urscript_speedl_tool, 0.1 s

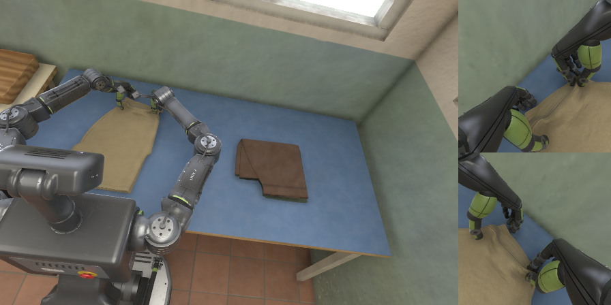R -171 959 880, -14 99 2, -18 -5 98, 3, tips 16 33 125, 21 50 126, 8 52 127, -12 47 122, -28 49 109. L -293 958 900, 13 99 -2, -41 3 -91, 66, tips 15 -6 124, 21 -87 125, 4 -87 125, -12 -88 121, -27 -87 110. Base. Camera 983, 15 81 57, 98 -18 0

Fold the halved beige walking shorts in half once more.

speedl(in_tool([0.000, 0.000, 0.000, 0.00, 0.00, 0.00]), a=5) # right
rq_move(254) # right
set_thumb([0.000, 0.000, 0.000]) # right
set_index([0.000, 0.000, 0.000]) # right
set_middle([0.000, 0.000, 0.000]) # right
set_ring([0.000, 0.000, 0.000]) # right
set_little([0.000, 0.000, 0.000]) # right
speedl(in_tool([-0.003, -0.012, -0.009, -0.01, 0.02, -0.03]), a=5) # left
rq_move(78) # left
set_thumb([0.000, 0.000, 0.000]) # left
set_index([0.000, 0.000, 0.000]) # left
set_middle([0.000, 0.000, 0.000]) # left
set_ring([0.000, 0.000, 0.000]) # left
set_little([0.000, 0.000, 0.000]) # left
set_base([0.000, 0.000, 0.00])
